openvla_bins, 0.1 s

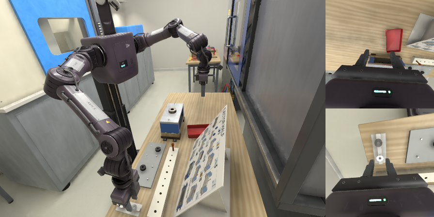R -116 351 571, 10 87 48, 28 -49 82, 34. L 242 -99 915, 11 87 49, -24 50 -83, 62. Base. Camera 624, -10 -87 -49

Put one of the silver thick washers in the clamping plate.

129 130 130 128 128 128 78 128 128 128 128 128 128 143 128 128 128
